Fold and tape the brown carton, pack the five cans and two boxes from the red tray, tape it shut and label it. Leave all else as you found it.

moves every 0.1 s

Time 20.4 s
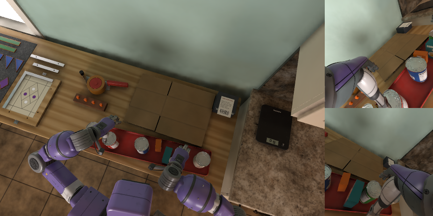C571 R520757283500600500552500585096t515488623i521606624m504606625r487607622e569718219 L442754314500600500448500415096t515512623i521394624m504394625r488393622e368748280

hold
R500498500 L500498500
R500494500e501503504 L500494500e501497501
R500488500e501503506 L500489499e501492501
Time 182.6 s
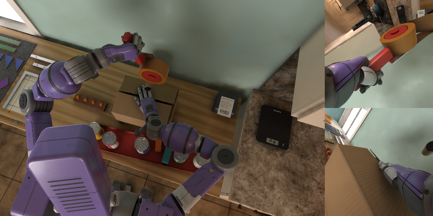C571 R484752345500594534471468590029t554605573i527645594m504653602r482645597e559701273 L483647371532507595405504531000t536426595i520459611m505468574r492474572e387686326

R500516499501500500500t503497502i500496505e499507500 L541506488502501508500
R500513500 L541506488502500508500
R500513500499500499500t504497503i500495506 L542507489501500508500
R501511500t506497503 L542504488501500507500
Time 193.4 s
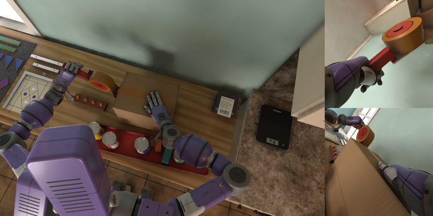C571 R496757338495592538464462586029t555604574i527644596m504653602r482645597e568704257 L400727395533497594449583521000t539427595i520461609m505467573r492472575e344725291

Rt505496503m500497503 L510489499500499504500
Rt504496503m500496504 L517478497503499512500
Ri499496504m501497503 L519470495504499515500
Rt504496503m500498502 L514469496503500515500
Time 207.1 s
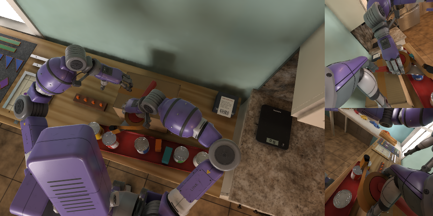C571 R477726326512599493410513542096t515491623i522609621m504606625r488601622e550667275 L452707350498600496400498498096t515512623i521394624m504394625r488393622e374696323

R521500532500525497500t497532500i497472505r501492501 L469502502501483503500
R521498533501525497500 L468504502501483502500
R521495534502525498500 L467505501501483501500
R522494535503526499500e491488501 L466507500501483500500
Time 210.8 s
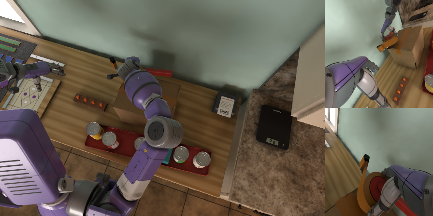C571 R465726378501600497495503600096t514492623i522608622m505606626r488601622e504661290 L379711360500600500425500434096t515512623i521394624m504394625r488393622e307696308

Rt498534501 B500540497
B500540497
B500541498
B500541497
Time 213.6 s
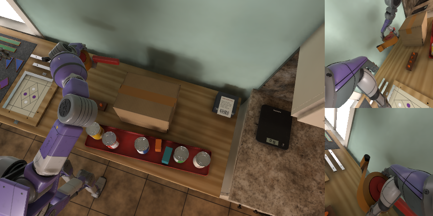C571 R402727396501600497498503600096t516489623i521608622m505605626r488600622e435661308 L315711382500600500423500436096t515512623i521394624m504394625r488393622e239696333

R500545500e507524509
R500558500e507533511
R500551501e506533510
R499556499e502533511
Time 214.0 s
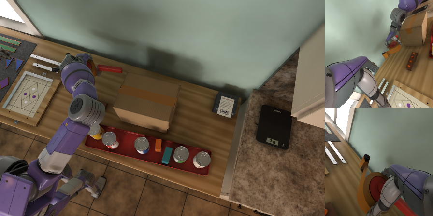C571 R402750396501600497498503600096t515490623i521608622m505605626r488600622e438673312 L315711382500600500423500436096t515512623i521394624m504394625r488393622e239696333

R499553500e500533510
R499554500e500538509
R500554500500501499500
R500550500
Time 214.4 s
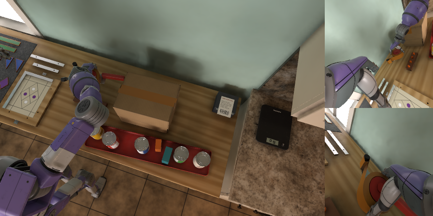C571 R402771397501600497499503600096t516489623i521608622m505605626r488600622e437688316 L315711382500600500423500436096t515512623i521394624m504394625r488393622e239696333

R500548499
R500542499
R500534500e492522505
R500525500e493515504
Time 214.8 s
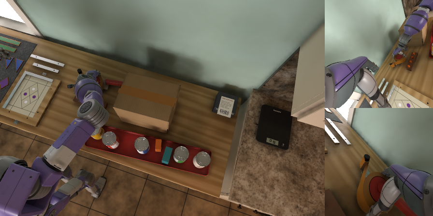C571 R402791396502600497499503600096t516490623i521608622m505605626r488600622e435701318 L315711382500600500423500436096t515512623i521394624m504394625r488393622e239696333

R499517500
R500508500
hold
hold
hold
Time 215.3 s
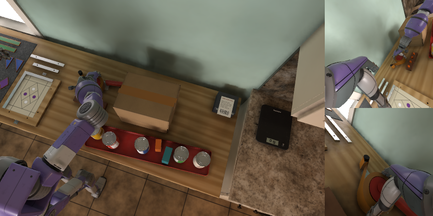C571 R401793397502600498499502600096t515490623i521608622m505605626r488600622e433704319 L315711381500600500423500436096t515512623i521394624m504394625r488393622e239696333

Rt498518502i498487503m500487501r501497501
Rt500501500i500499500m500499500r500499500
Rt500501500i500501500m500500499r500501500
Rt500499500i500499500m500500499
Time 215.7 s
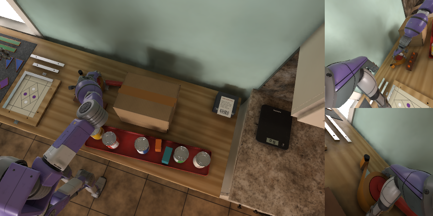C571 R402793397502600497499503600096t516488623i522611620m504608625r488602622e433704319 L315711382500600500423500436096t515512623i521394624m504394625r488393622e239696333

Rt500498500i500500499m500501499r500502500
Rt500498500i500501499m500502499r500502500
Rt500493497i499510493m500508495r500510496
Rt500486492i499516489m500512492r500512494
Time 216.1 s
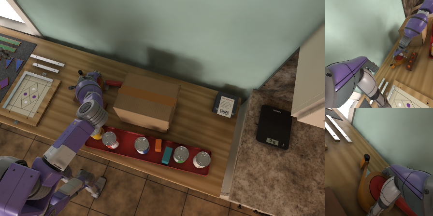C571 R402793396502600497499503600096t515484622i522613619m504610624r488605622e433704319 L315711382500600500423500436096t515512623i521394624m504394625r488393622e239696333

Rt497488492i499516488r500511494
Rt500496497i500506496m500503498
Rt500502500i500498502m500498501r500503498
Rt501504502i500494505m500497502
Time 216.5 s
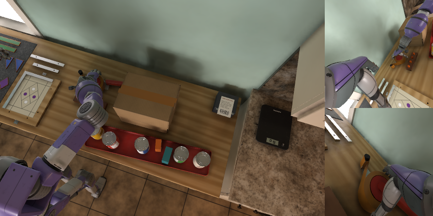C571 R402794396502600497499503600096t515474616i521627609m504619617r488617615e433704319 L315711382500600500423500436096t515512623i521394624m504394625r488393622e239696333

Ri500494505
Ri500495504
Ri500496503
Ri500496503
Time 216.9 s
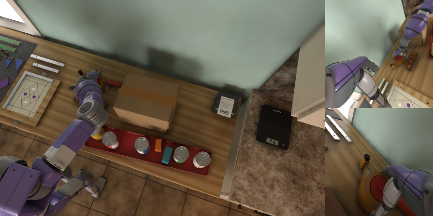C571 R402794396502600497499503600096t515477617i521620615m504617619r488618615e433704319 L315711382500600500423500436096t515512623i521394624m504394625r488393622e239696333

Ri500497503
hold
hold
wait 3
R500501500
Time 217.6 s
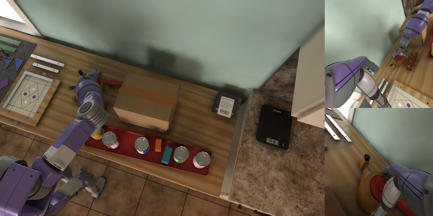C571 R402794396502600497499503600096t515477617i521617618m504617619r488618615e433704319 L315711382500600500423500436096t515512623i521394624m504394625r488393622e239696333

R501501500
hold
hold
hold
R500487500i500499500
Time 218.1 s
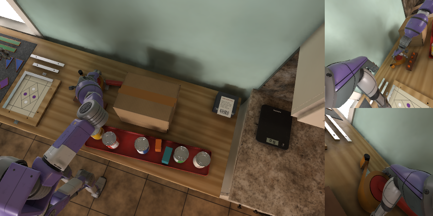C571 R402794397502600497499503600096t515477617i521617618m504617619r488618615e433704319 L315711382500600500423500436096t515512623i521394624m504394625r488393622e239696333

R500474500
R500466501
R500470500e505478497
R500480500
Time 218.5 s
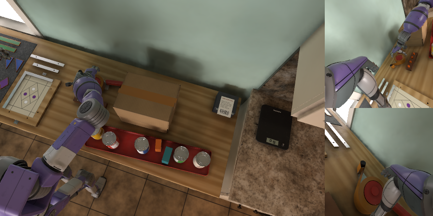C571 R402782397502600497499503600096t515477617i521616618m504617619r488618615e436696318 L315711382500600500423500436096t515512623i521394624m504394625r488393622e239696333

R500493500
hold
hold
hold
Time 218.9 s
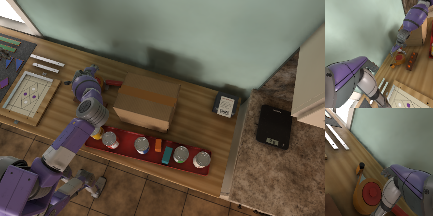C571 R402780397502600497499503600096t515477617i521616618m504617619r488618615e436695318 L315711382500600500423500436096t515512623i521394624m504394625r488393622e239696333

Re505510497
Re509521493
Re510526491
Re508526491
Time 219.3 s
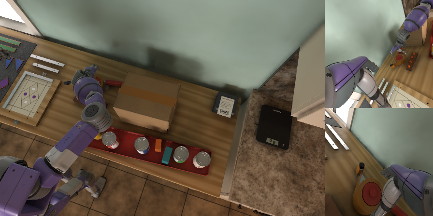C571 R402780397502600497499503600096t515477617i521616618m504617619r488618615e439701315 L315711382500600500423500436096t515512623i521394624m504394625r488393622e239696333

Re506527491
Re504527491
Re502527492
Re501527492
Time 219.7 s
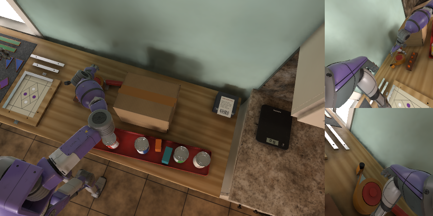C571 R402780397502600497499503600096t515477617i521616618m504617619r488618615e441712312 L315711382500600500423500436096t515512623i521394624m504394625r488393622e239696333

Re499527492
hold
hold
hold
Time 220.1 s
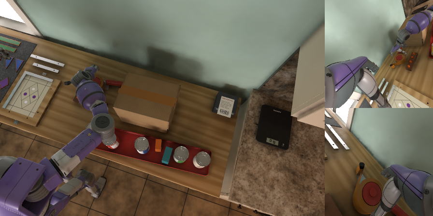C571 R402780397502600497499503600096t515477617i521616618m504617619r488618615e440719310 L315711382500600500423500436096t515512623i521394624m504394625r488393622e239696333

R504486492500507509500 L508501500493491494500
R508472484500515518500 L516502499486482488500
R511465480499519523500 L521502499483477485500
R510466479498519524500 L521502498482477485500
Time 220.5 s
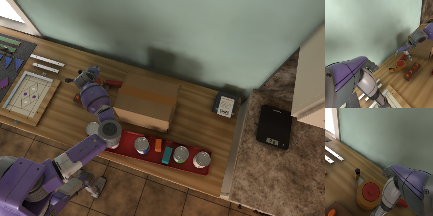C571 R404769390477597499518506598096t515477617i521616618m504617619r488618615e448718303 L322711381518597483441497419096t515512623i521394624m504394625r488393622e241697334

R509467480498519523500 L519502499482478486500
R510466480497519523500 L518503499481478486500
R510466480496519523500 L519503499481477486500
R510467480495518523500 L519502499481478487500
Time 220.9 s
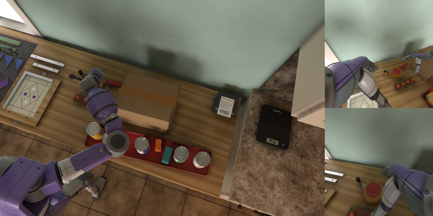C571 R407754382447584506541520589096t515477617i521616618m504617619r488618615e457717292 L331712380545584469468482407096t515512623i521394624m504394625r488393622e242699336

R510466480494518523500 L519502499480478487500
R511467480493518523500 L519503499479478487500
R510467480493517522500 L519503499479478488500
R511466479492517522500 L518503498479479488500e502501502
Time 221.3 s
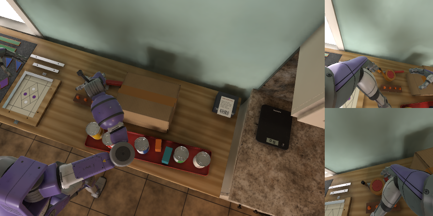C571 R410739374425564516552543574096t515477617i521616618m504617619r488618615e463714281 L340712379569563464492458410096t515512623i521394624m504394625r488393622e244701338

R511467480491517522500 L518503499479479489500
R511467480491517522500 L517503499479479489500
R511466479490517522500e509486475 L518503499478479489500
R511466479490516522500e508485476 L518503499478479489500
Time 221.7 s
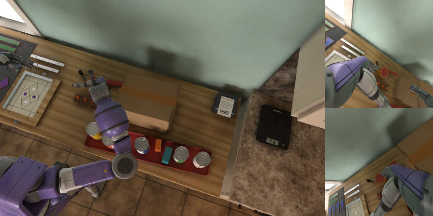C571 R415724366414541529550568553096t515477617i521616618m504617619r488618615e467709271 L348712379587540472508432427096t515512623i521394624m504394625r488393622e246702339

R510465479489516522500 L519503499477479490500
R509469480489515521500 L518503498477481491500
R506479488493509513500 L511500499486488494500
R502493496497503505500 L503501500495496498500
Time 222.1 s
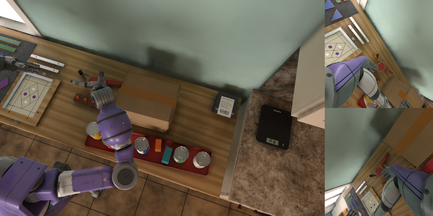C571 R418713360412524541540585535096t515477617i521616618m504617619r488618615e469705262 L355713379596524484513415449096t515512623i521394624m504394625r488393622e248704341

hold
R500501501
hold
hold
L501500500
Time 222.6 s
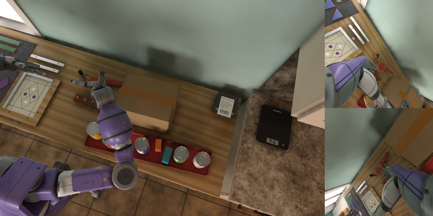C571 R418713360412524541539585535096t515477617i521616618m504617619r488618615e469705262 L355713379596524484513415449096t515512623i521394624m504394625r488393622e248704341

hold
hold
R501501500
hold
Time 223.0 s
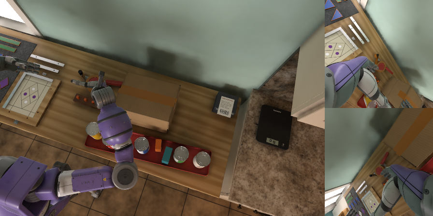C571 R418713360412524540539585535096t515477617i521616618m504617619r488618615e469705262 L355713379596524484513415449096t515512623i521394624m504394625r488393622e249704342

R500500500
Lt505497501i500497499m500499500
Lt533476502i501488494m500492499r500497499
Lt556446489i503473484m500478495r499488496
Lt552420469i505468477m500465486r497479490
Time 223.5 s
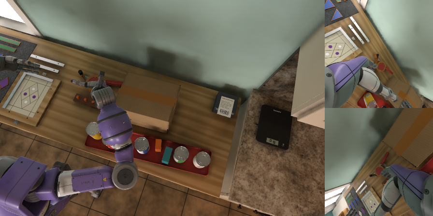C571 R418713360412524540539585535096t515477617i521616618m504617619r488618615e469705262 L355713379596524484513415449091t549490624i522383619m504384624r487389621e249704342

Lt516412453i504475480m500468484r496470481
Lt486435462i503489489m500480486
Li501495494m501490491r498489491
Lm501493493r499493493
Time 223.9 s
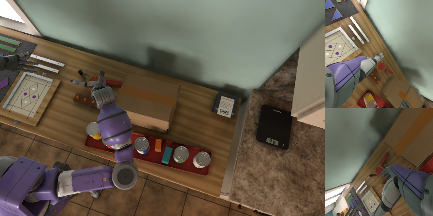C571 R418713360412524540539585535096t515477617i521616618m504617619r488618615e469705262 L355713379596524484513415449029t563401577i526362603m504351607r483360603e249704342

Lt492495498i501495494r499495495
Rt505503502i500502499
Rt532522505i502509495m500505499r500502500
Rt557554496i503516490m500517496r498510496 Li500496495
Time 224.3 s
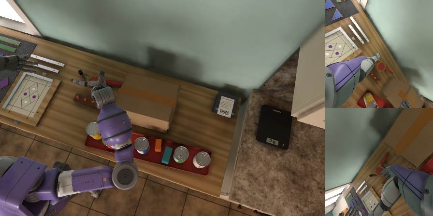C571 R418713360412524540539585535096t525482620i521619616m504618619r488618615e469705262 L355713379596524484513415449028t556396575i527360601m505346602r482355598e249704342

Rt557582477i505520485m500526491r497516492
Rt524594459m500529485r496520488 Lt501500500
Rt486578459i502509492r497514490
Rt474544477i501506494m500508493r498509492 Lt501500500
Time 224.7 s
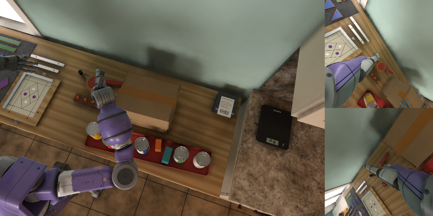C571 R418713360412524540539585535045t578585582i526639601m504652604r484640603e469705262 L355713379596524484513415449028t557396575i526359601m505346602r482355598e249704342

Rt480518493m500502498r499505495 Lt499500500
Rt490505499m500502498
Rt495502500i500501499m500501499 B500499500
Rt497501500m500499500r499501498 B500497500
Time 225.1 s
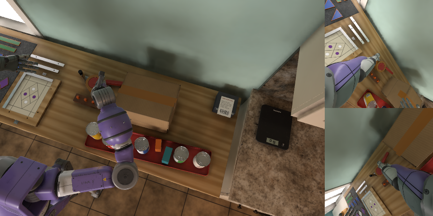C571 R418713360412524540539585535030t556603575i527643597m504654602r483645598e469705262 L355713379596524484513415449028t555396575i526359601m505346602r482355598e249704342

B501494500
B501490501
Ri500500499r500501498 B501486501
Rr500502497 B501483501
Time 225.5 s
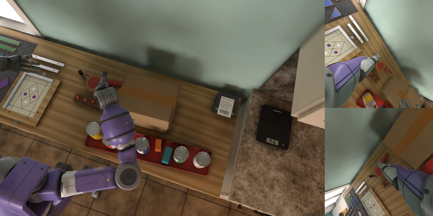C571 R421713359412524540539585535030t555604575i527643597m504653602r482643600e473705262 L358713378596524484513415449028t556396575i526359601m505346602r482355598e252704341

Ri500500499 B502480501
Rr500503497 B502478501
B502475501
Rr500503497 B502472501
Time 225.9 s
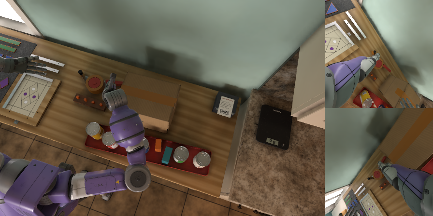C571 R430713357412524540539585535030t555604575i527643596m504653602r482645598e482705260 L367713376596524484513415449028t556396575i526359600m505346602r482355598e261704338

Ri500500501r500502497 B503470501
B503468502
B503466502
Rr500501498 B503464502
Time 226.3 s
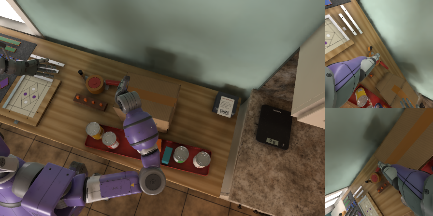C571 R442713355411524540539585535030t555604575i527644597m504653602r483644599e495705258 L379713373596524485514415449028t556396575i526359600m505346602r482355598e274704335

Rr500501498 B503462501
Rr500502497 B503461502
Rr500502497 B503461502
B503460502
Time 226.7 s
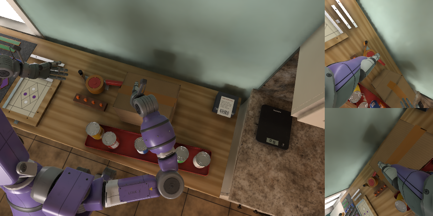C571 R458713351411524539539585536030t555604575i527643597m504653602r483642601e511705254 L395713369596524485514415449028t556396575i526359600m505346602r482355598e289704330

B504460502
B504460502
B503460502
B503460502
